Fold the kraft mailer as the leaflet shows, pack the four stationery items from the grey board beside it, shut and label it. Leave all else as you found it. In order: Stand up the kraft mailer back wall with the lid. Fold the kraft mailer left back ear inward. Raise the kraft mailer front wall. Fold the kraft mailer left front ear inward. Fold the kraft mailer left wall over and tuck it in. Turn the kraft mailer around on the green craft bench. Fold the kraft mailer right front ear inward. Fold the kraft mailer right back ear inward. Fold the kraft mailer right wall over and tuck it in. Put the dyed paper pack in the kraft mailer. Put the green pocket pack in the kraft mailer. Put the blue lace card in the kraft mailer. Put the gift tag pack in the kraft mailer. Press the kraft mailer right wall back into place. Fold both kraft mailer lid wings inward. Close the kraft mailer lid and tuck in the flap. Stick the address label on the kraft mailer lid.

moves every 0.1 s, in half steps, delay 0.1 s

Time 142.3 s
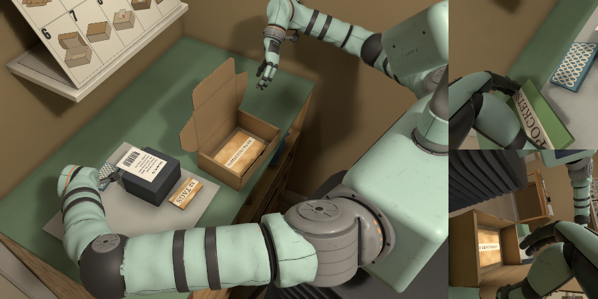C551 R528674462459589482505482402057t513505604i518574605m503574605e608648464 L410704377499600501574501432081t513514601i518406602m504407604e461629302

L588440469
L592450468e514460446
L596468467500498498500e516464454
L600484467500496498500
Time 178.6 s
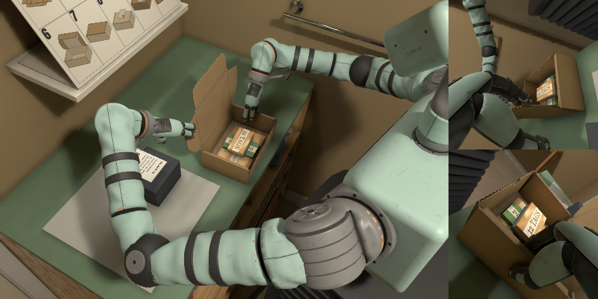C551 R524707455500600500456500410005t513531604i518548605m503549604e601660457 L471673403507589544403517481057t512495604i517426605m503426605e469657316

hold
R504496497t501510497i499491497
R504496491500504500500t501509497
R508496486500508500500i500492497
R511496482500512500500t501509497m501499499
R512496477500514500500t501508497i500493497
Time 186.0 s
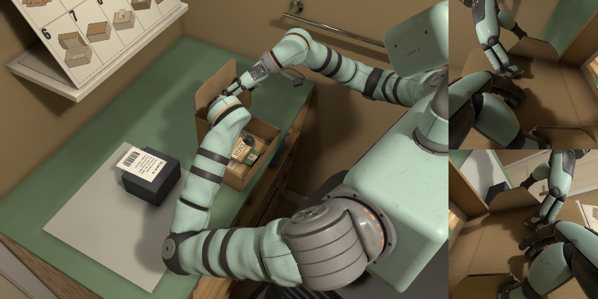C551 R511673444462589524421483441052t512506605i518571606m503570605e610669453 L495673420463589525477517404060t513498604i517426605m503426605e482673328

Rt501496500
Rt500493499 Lt501496500
Rt501496500m500502500 Lt501496500
Rt501499500 Lt501496500
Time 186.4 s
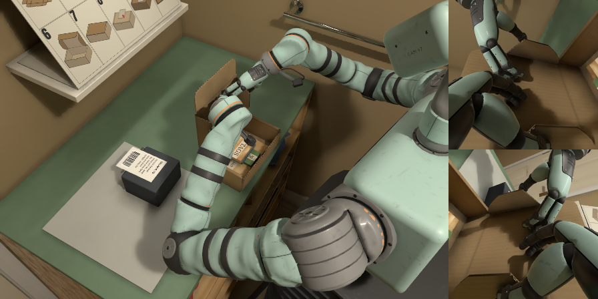C551 R511673443462589524421483441058t512503604i518574606m503573605e610669453 L495673420463589525477517404058t513497604i517426605m503426605e483673328

hold
Rt501503500 Lt501496501
L502496500t500496501
R505492505496500501500t501504500 L494490491501500496500
R519480527485502497500t501504500 L480478471503500485500
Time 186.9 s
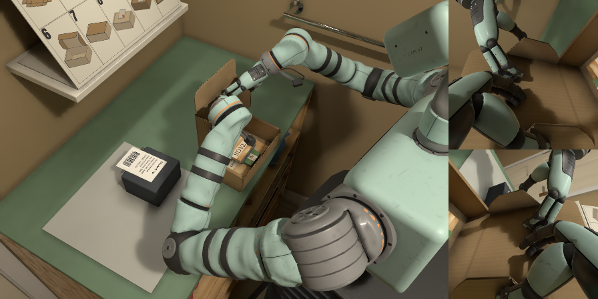C551 R511673443462589524421483441060t512501604i518574606m503574605e610669453 L495673420463589525477517404058t513496605i517426605m503426605e483673328

R531468543476504492500t501504500 L469468455504500477500
R534462549474504493500t500504501 L464464448503500473500
R532466551470504492500t500502501 L464466450504498467500t500498499
R526476550463506489500t499500500 L462474458505498460500t499501499e491496453
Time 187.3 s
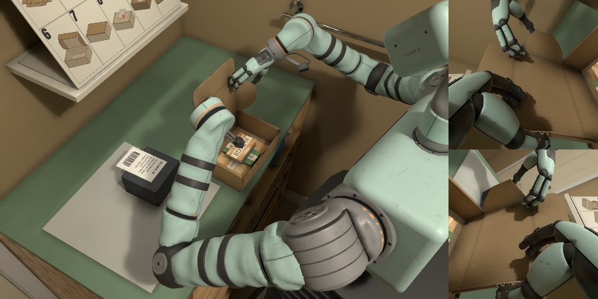C551 R515669450465593513420478445057t513504604i518574606m503574605e613665456 L491669414474593527480522405055t513493605i517426605m503426605e478671319

R517482548457506486500t500499500 L461482467505496454500t499503499
R513486546450504485500 L462488471506496448500
R506492540448504485500t500499500 L463494477506496446500t500502500
R495506527448506485500 L468506492506494446500
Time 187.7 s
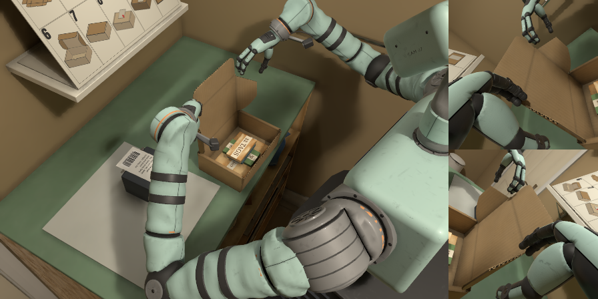C551 R521664461475595480415469457056t513505605i518574606m503574605e612661459 L482664405509595531492532405056t513495604i517426605m503426605e477670309

R485514519448506485500 L475516507506494446500e522524506
R478522512446504486500 L481522516508496446500e524530520
R475526507448504485500 L486524521508496448500e525528522
R474526501453506487500 L490526522505496452500e523524524
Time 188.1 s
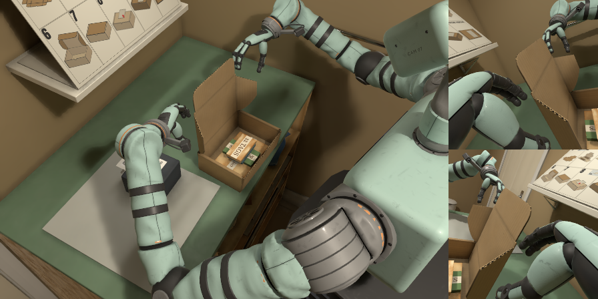C551 R518667465484581444410464474057t513505605i518574606m503574605e603659458 L477667406546581536509536407057t513496604i517426605m503426605e480675308

R477522488464506491500 L503524524505496460500
R485522464483502495500 L525522526
R494516456 L537514523501498496500
R499506474 L525504512
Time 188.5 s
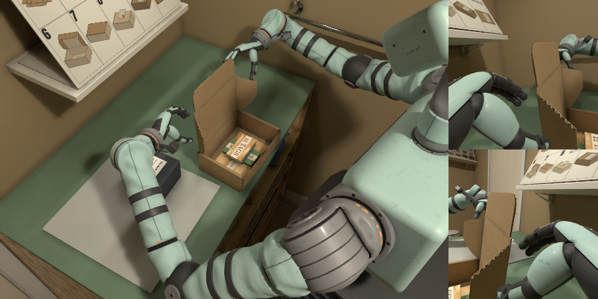C551 R513672462487564424407466486057t513505605i518574606m503574605e596661455 L479672412566564539521534408057t513496604i517426605m503426605e485680313

hold
L502498500
hold
R502496498
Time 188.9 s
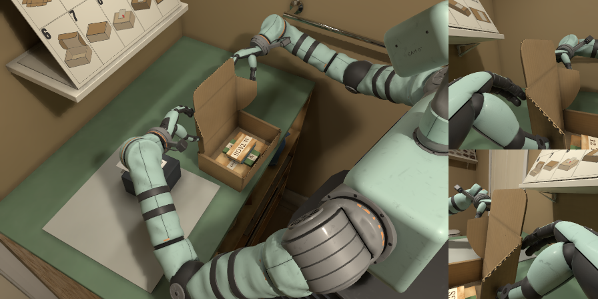C551 R513673459487565425407466486057t513505605i518574606m503574605e597663454 L482673413565564540522534409057t513496604i517426605m503426605e487681314

hold
hold
hold
L502496498
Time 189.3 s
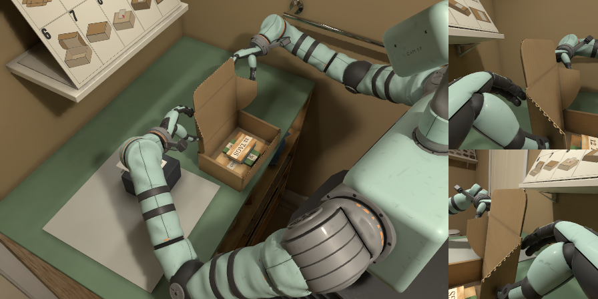C551 R513673459487565425407466486057t513505605i518574606m503574605e597663454 L482673413565564540522534409057t513496604i517426605m503426605e487681314

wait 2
R500498480489516498500 L518498507502484491500
R499500462481530496500 L534500516503472483500
R494496458485524499500 L537496523504478487500
R489496461496510503500e498534470 L534496526504490497500
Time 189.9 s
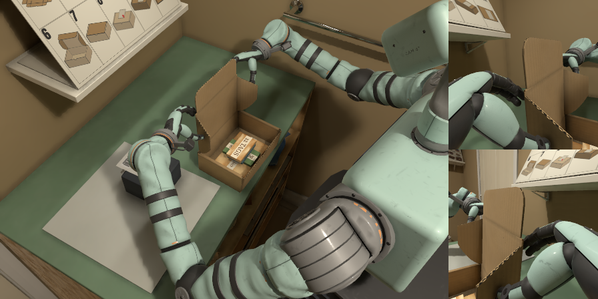C551 R512673455480560422406467499057t512504605i518574606m503574605e601670450 L485674415565560547534533412058t512496604i517426605m503426605e491684312

R504504467509502517500 L532502510513498514500
R525510471521500533500t502502500 L536508487522500530500
R537510470526500540500 L542510474526500538500t502498500e563538476
R541512470526500540500t501502500 L541512472526500540500
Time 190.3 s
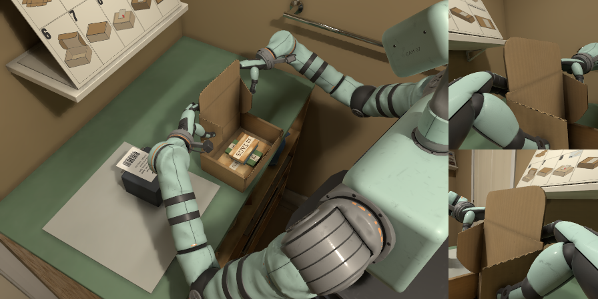C551 R512675448469561427410456501058t512503604i518574606m503574605e605679443 L492675418557561555534544417059t512497604i517426605m503426605e498689312

R539516472526498540500t501502500 L540516476528500539500t502498501
R536520475526498540500 L536520477528500539500t501498501
R530524478526500540500 L533522479526500540500
R530528478526500540500 L531526480526500540500t500498500
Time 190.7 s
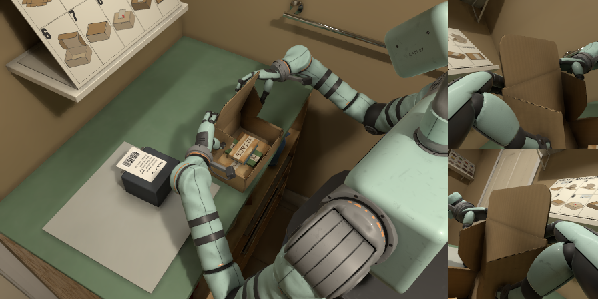C551 R519677443453563438425434491058t514504604i518575606m503574605e615687435 L499677413541562567519566427058t513496605i517426605m503426605e512696305

R528530478526498540500t499502500i500498499 L531530480528500539500e563514476
R525530481525496536500 L527528483523504536500e540506474
R513520491520488508500 L512518490500514522500t499498500e461488477
R499508504517478481500 L493508497475522507500e402472490
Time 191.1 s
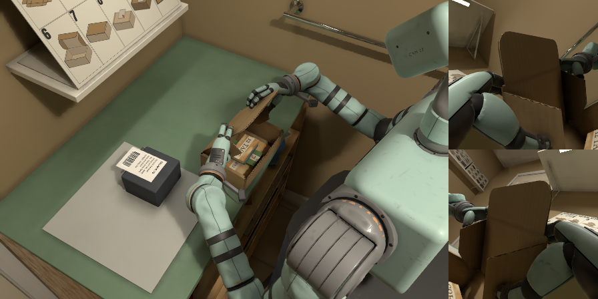C551 R526684439433557452450418474057t513505604i518575605m503574605e622692426 L505684409521557580494582443057t513495605i517426605m503426605e524699299

R492502512514472467500i500498501 L484504501464526501500
R492500514514472465500i500497501 L484500501463528499500
R494498511514474465500t499501501 L488498500463526499500i501502501
R498498509514474465500 L490498500461526499500
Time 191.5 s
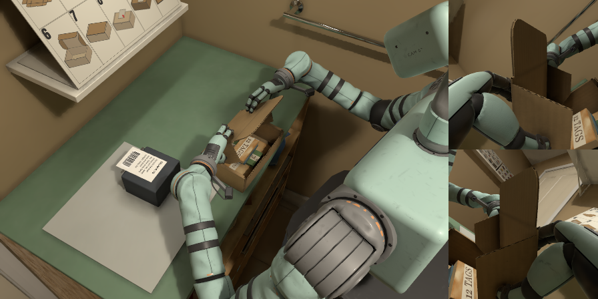C551 R525687441456573448441433455057t513505604i518576605m503574605e618683440 L503686408532573560480567429058t513495605i517425605m503426605e502691299

R498498509516474464500 L490500500461526499500t499500500
R496500509516474464500t499501500i500496501 L488500500464526501500t500501500
R496504509516476468500t500499499 L489502498468526502500i500503500
R499508506516480479500 L495508497473522507500t500501500
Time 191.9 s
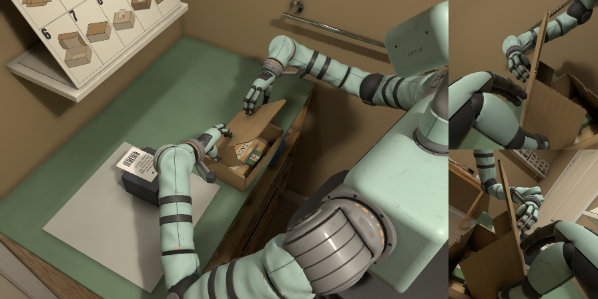C551 R525687443488586451437455437056t512506605i517575605m503574605e609670452 L501687407541586530465545418057t513494605i518425606m503426605e484679307

R511520496520488500500 L508520490491512518500
R522534486525496522500i501497500e538532485 L522534486512504528500
R525542483524500532500 L526542485523500534500
R520542486521500533500i500498499 L518540488522500532500
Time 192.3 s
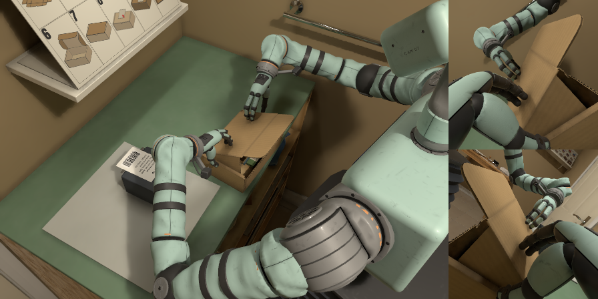C551 R527693444493593463443466425057t512504604i518574606m503574605e609668454 L501693406532593519452534419057t513495605i518426606m503426605e482676309

R511526492512500520500 L509526494512500520500i499501499
R502508498 L502508500503500507500i499500499
hold
L500498498
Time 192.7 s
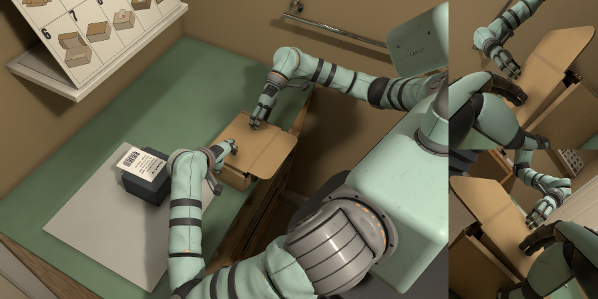C551 R529699442479594473448466422057t512504604i518573605m503574605e616674450 L503699404518594529447534423056t513495605i518427605m503426605e487681304

L502492498
Ri500499500 L500466498
L496442499498498500500t500503500i500497501m500498500e478480510
L494452509486482503500t500509500i501491501m500492500
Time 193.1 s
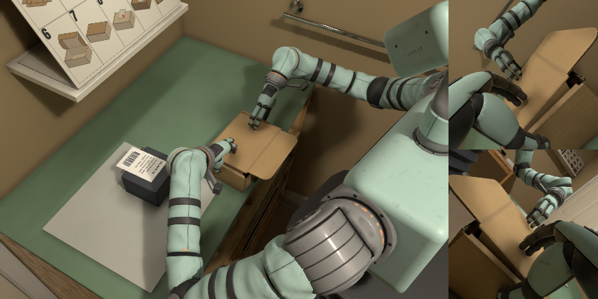C551 R529699442479594472448465422056t512504604i518573605m503574605e616674450 L503698404518594529447534423057t513495605i517427605m503425605e486680305

Ri500500501 L492474520474466503500t500513499i500489501m500487500
L489486527468458504500t500512498i500491499m500488499
L490492531466454504500i500493498
L490492531464452505500i500496499m500497500e481468569
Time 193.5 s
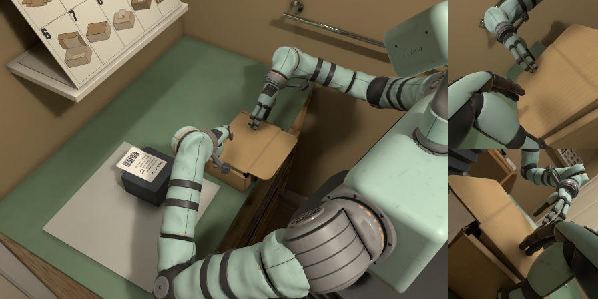C551 R529699442479594473448466422057t512504604i518573606m503574605e616674450 L500690408510598516464519409080t513507604i517415605m503414605e479674311

L487492529464452505500
Ri500501500 L485494529464452505500
R502492498504500501500 L488496531465454507500
R503464495518496499500 L496506533471460506500
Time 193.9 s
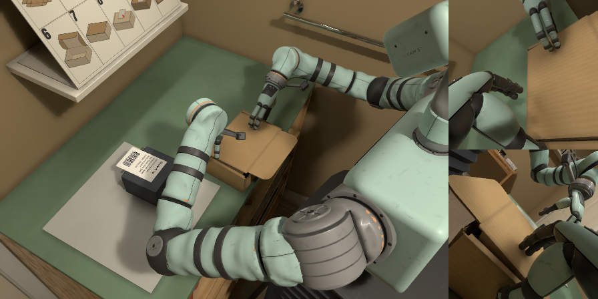C551 R529699442479594472448465422057t512504604i518574606m503574605e616674450 L497689414505599491499491400081t512511603i518411604m503410605e476665327

R508438488532494496500 L507516535478468504500
R515444461531494494500i500500499 L517530533488482502500
R521464431526494495500 L525540526
R525482410520496496500 L522538510
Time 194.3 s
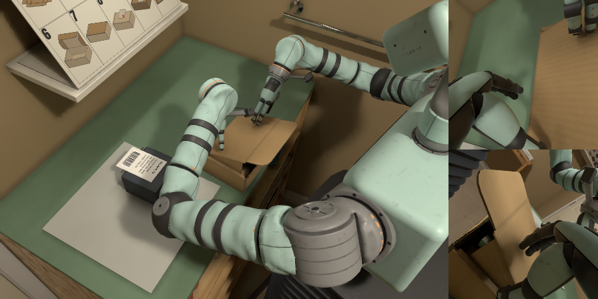C551 R531690439482598490450482416057t512504604i518574606m503574605e617669454 L498694422506597475523474406081t512511603i518411604m503410605e478660341

R526494399516496497500e501518485 L514526497
R527498395514496497500 L507514495t502498501
R527498397514496497500 Lt503498501
R522504412512496498500
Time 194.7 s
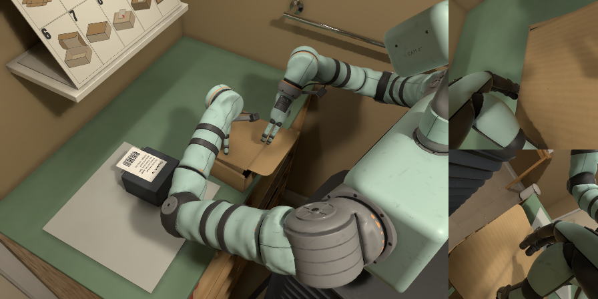C551 R536688419484599504452496413057t512504604i518574605m503574605e618671452 L501700423506597475523474406081t510512602i517411604m503410605e481663342

R518510433508498498500 Lt504497501
R511506463504498499500
R504500487 L504500497t504497501
Lt505496501
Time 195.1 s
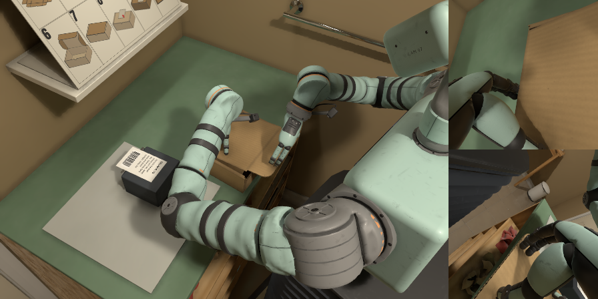C551 R540690405485598510453502412057t512504604i518574605m503574605e615673450 L501700423506597475523474406081t511512602i517411604m503410605e481663342

hold
R502498500
hold
R500498500 Li501500500
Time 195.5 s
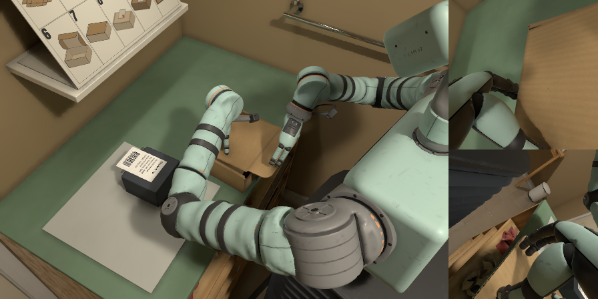C551 R540690405485598510453502412057t512504604i518574605m503574605e615674450 L501700423506597475523474406081t513510603i517411604m503410605e481663342

R500498502 Lt504497501
Lt504496501
hold
Lt503496500
